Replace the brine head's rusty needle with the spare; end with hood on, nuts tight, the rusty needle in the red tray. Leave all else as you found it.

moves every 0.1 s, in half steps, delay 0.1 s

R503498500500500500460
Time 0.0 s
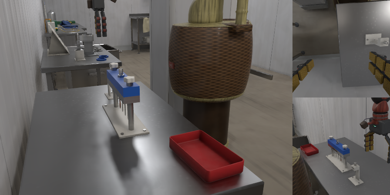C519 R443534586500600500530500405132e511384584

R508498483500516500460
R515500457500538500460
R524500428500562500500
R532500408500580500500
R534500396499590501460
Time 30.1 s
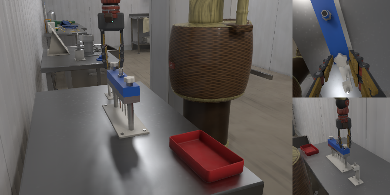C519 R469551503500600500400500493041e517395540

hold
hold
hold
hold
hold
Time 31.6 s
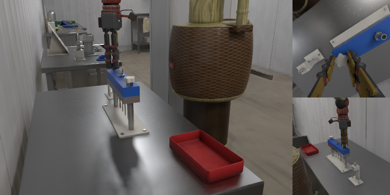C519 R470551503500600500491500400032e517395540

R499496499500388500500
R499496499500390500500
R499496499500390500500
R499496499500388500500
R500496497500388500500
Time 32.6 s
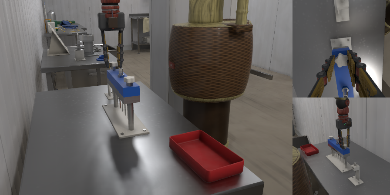C519 R469551503500600500593500536032e517395541

R503494500500390500500
R503494500500390500500
R503492500500388500500
R503492500500388500500
R503492500500396500500
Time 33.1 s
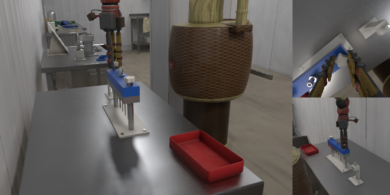C519 R469551503500600500520500598032e517395541

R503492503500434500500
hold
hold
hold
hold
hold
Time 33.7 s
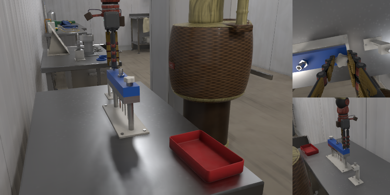C519 R469550503500600500481500598032e518394541

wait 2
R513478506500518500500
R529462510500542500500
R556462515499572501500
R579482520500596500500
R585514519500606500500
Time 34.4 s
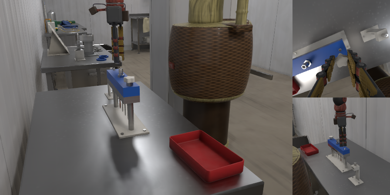C519 R473545504500600500502500600033e524389544

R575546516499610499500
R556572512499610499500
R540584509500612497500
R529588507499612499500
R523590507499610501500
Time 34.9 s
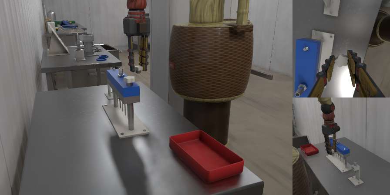C519 R492556508500600500585500553033e525394539

R517590508499610501500
R512590505499608501500
R507584504497598500500
R503574503497580500516
R500548503499546501500
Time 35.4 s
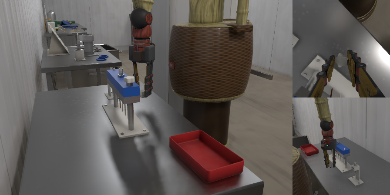C519 R497583509500600500587500450032e516412528

R502524504500516500500
R503506503
hold
hold
hold
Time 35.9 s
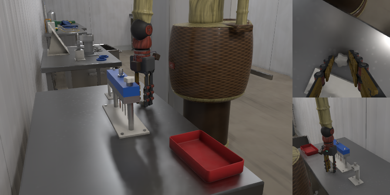C519 R497591509500600500574500433040e512419525

hold
hold
R501470501500504500500
R501440501499514501500
R501410499499542501500
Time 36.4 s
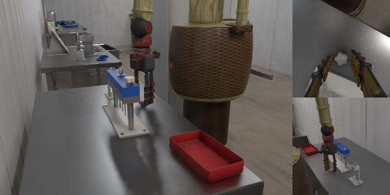C519 R496587509500600500573500432048e513417526

R501396496500570500500
R496388483501582499500
R497390473501586499500
R495396458501586499500
R491404447500586500500
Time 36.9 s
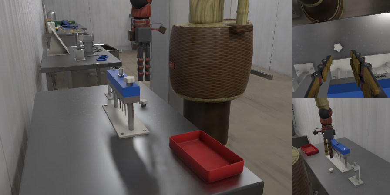C519 R496560504499600500516500401048e525397535

R489414431500586500500
R487424419499586499500
R485442409500586497500
R485456403499586499500
R484470397500586500500
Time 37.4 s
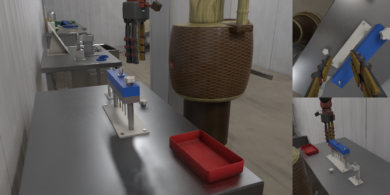C519 R492541483500600501441501419048e533389535

R484482395500586500500
R486496396497584500500
R486506402497580500500
R489514423497566500500
R492516449499550501500
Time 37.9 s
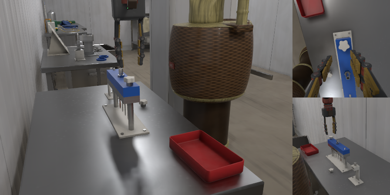C519 R488540455501600501402501482048e530397521

R497508476497528503500
hold
R502496504497500500500
hold
hold
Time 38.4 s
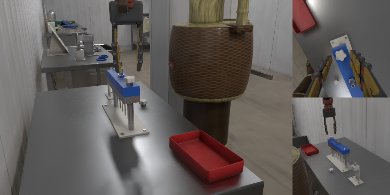C519 R487542450500600501400500499048e529401516

hold
hold
R505516507
R506536508500500500474
R506544508
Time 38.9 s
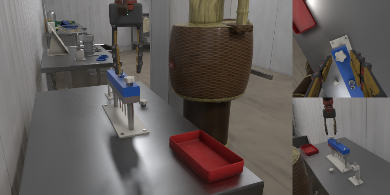C519 R488545450500600500400500499048e528402516

R501536501
R503522503
hold
hold
hold
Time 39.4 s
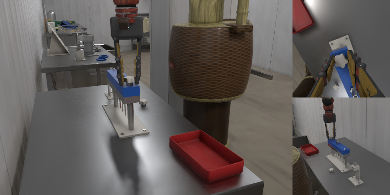C519 R488553450500600501400500499032e527406513

hold
hold
R502494504500452500500
R502494504500406500500
R502494504500388500500
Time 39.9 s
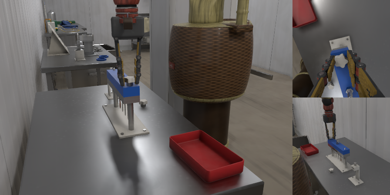C519 R488552450500600500403500476031e527406513

R502494504500388500500
R502494504500386500500
R502494504500386500500
R500494503500386500500
R499494504500386500500
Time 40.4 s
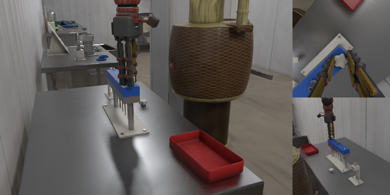C519 R488552450500600500471500404031e527406513

R499494504500386500500
R499494501500388500500
R499494501500388500500
R499494501500386500500
R499494501500386500500
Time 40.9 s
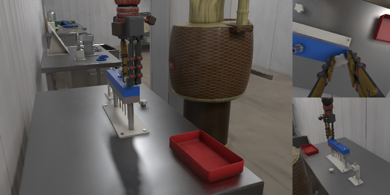C519 R488552451500600500568500427031e527406513

R497494500500386500500
R499494499500386500500
R499494499500388500500
R499494499500388500500
R500494500500386500500
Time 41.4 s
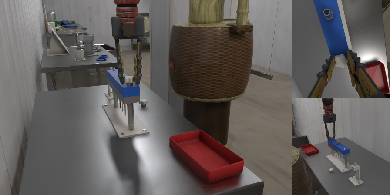C519 R488552451500600500599500512031e527406513

R501494499500386500500
R501494499500386500500
R501494499500386500500
R501494499500386500500
R503494500500388500500
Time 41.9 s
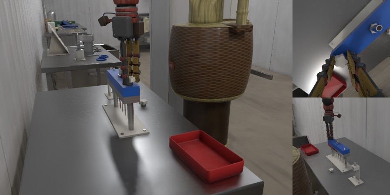C519 R488552451500600500529500596031e527406513

R503494500500388500500
R503494500500386500500
R504494501500394500511
R504494501500432500500
hold
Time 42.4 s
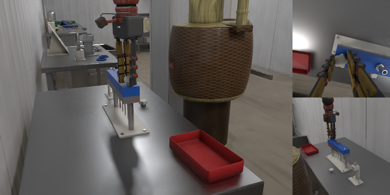C519 R488552450500600500442500582031e527406513

hold
hold
hold
hold
hold
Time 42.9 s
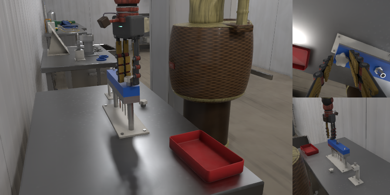C519 R488552450500600500433500575042e527406513

R500496503500508500500
R500496503500546500500
R501496501499588501500
R503496503499608501500
R503494503500612500500
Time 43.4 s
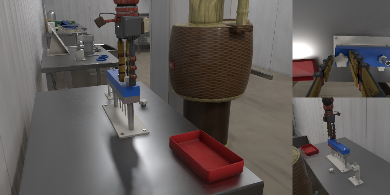C519 R488552450500600500461500592042e527406513

R500496503500614500500
R500496503500614500500
R502496504500614500500
R500496503499614501500
R501496501499614501500
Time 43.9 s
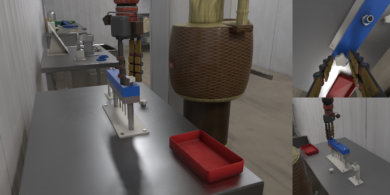C519 R488552450500600500560500580042e527406513

R503496503500614500500
R503496503500614500500
R500496503500612500500
R500496503500612500500
R502496504500614500500
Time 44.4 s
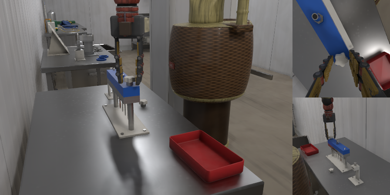C519 R488552450500600500598500478042e527406513

R502496504499614501500
R501496501499614501500
R501496501499614499500
R502496504499614499500
R502496504500612500500
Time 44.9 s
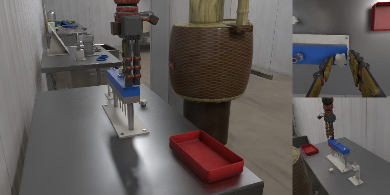C519 R488552450500600500529500404042e527406513

R503496503500612500500
R501496501500614500500
R500496503499614501500
R502496504499614501500
R503496503500606500500
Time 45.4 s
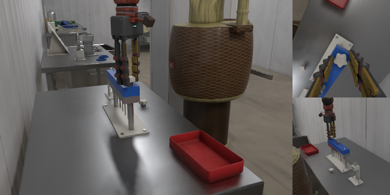C519 R488552450500600500440500420042e527406513

R503496503500566500500
R501498501500524500500
hold
R500496503500500500486
hold
hold
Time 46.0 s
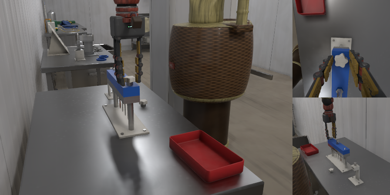C519 R488552450500600501408500460042e527407513

hold
hold
hold
hold
hold
R502496504500492500500
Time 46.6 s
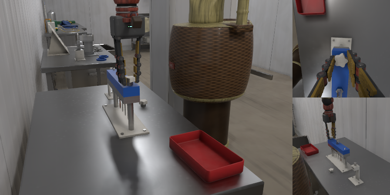C519 R488552450500600501409500459032e527406513

R502496504500454500500
R502496504500412500500
R500496503500390500500
R500496503500386500500
R500496503500386500500
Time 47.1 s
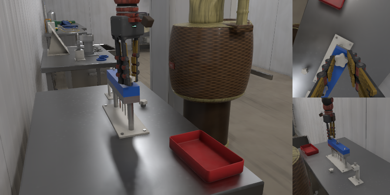C519 R488552450500600500442500418031e527406513

R500496503500388500500
R500496503500386500500
R500496503500386500500
R500496503500386500500
R499496501500386500500
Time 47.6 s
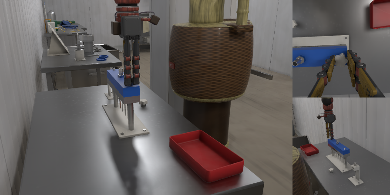C519 R488552450500600500532500405031e527406513

R499496501500386500500
R499496501500386500500
R500496500500388500500
R500496500500388500500
R500496500500386500500
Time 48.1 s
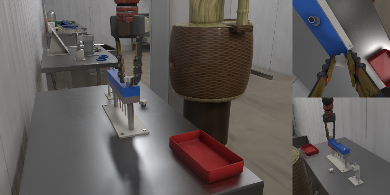C519 R488552451500600500598500481031e527406513

R500496500499386501500
R500496500499386501500
R500496500500386500500
R500496500500386500500
R501496501500386500500
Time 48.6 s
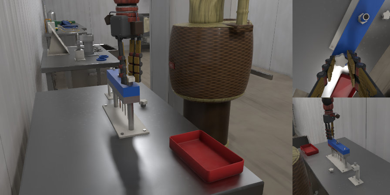C519 R488552451500600500558500581031e527406513

R501496501500386500500
R501496501500386500500
R501496501500386500500
R501496501500394500510
R501496501500434500500
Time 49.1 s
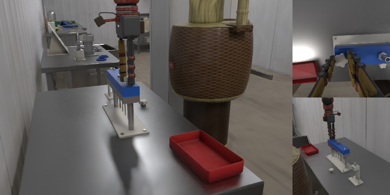C519 R488552450500600500458500591031e527406513

R501496501500474500500
hold
hold
hold
hold
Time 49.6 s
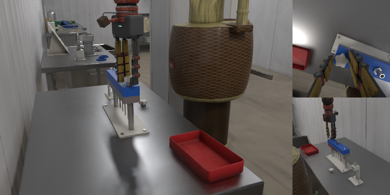C519 R488552450500600500433500574042e527406513

hold
R502496504500548500500
R503496503500594500500
R503496503500612500500
R501496501499614501500
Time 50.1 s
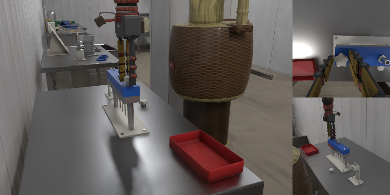C519 R488552450500600500471500596042e527406513

R500496503499614501500
R502496504500614500500
R502496504500614500500
R500496503500612500500
R500496503500612500500
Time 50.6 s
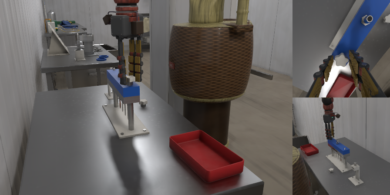C519 R488552450500600500568500573042e527406513

R502496504500614500500
R503496503499614501500
R503496503499614501500
R502496504500614500500
R502496504500614500500
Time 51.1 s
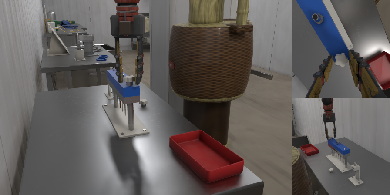C519 R488551450500600500597500477042e527406514

R500498503500612500500
R501498501499612499500
R500496503497614500500
R502494504499614501500
R502496504500614500500
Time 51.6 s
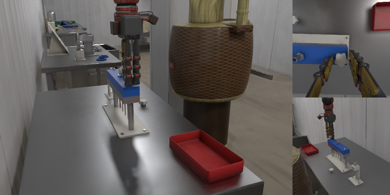C519 R488552450500600500539500408042e527406514

R503496503500614500500
R501496501500614500500
R503496503500612500500
R502496504500612500500
R502496504500606500500
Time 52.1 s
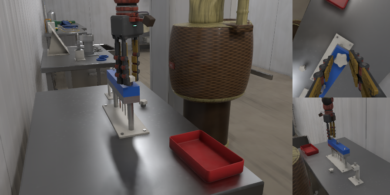C519 R488552450500600501432500427042e527406513

R500496503499568501500
R502498504499526501500
R503496503
R501496501500498500486
hold
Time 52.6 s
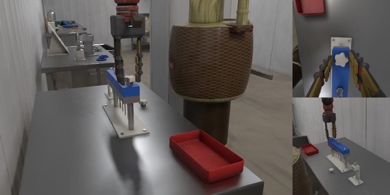C519 R488552451500600500408500460042e527406514

hold
R502496504
hold
hold
R502496504500494500500
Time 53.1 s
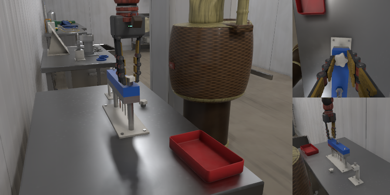C519 R488552450500600500409500459032e527406514

R502496504500454500500
R502496504500412500500
R502496504500390500500
R502496504500386500500
R502496504500386500500
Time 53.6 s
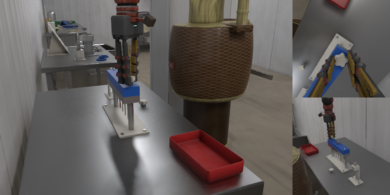C519 R488552450500600500451500413031e527406514

R502496504500386500500
R502496504501386499500
R502496504500386500500
R502496504500386500500
R502496504501386501500
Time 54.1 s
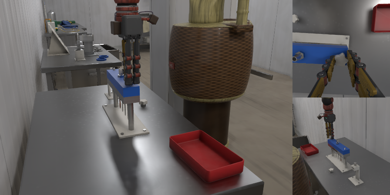C519 R488552450500600499551500414031e527406514

R500496503501388501500
R499496504501388501500
R499496504501386501500
R499496504501386501500
R500496503501386501500
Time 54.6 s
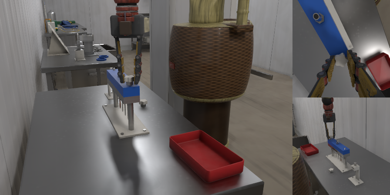C519 R488552450500600500600500501031e527406514

R500496503501386501500
R500494503500386500500
R500494503500386500500
R500494503500386503500
R500494503499386501500
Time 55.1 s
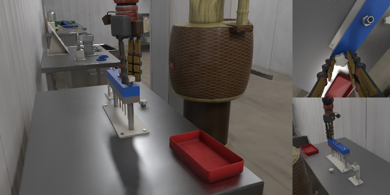C519 R488551451501600500549500587031e527406514

R500494503500386500500
R500494503500386500500
R500494503499386501500
R500494503499394501511
R500494503500432500500
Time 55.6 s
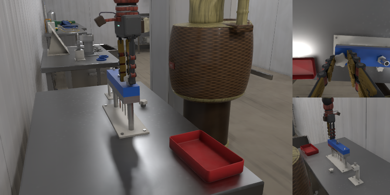C519 R488551451500600500450500586031e527406514

R500496503500474500500
hold
hold
R503496503
R503496503499508501500
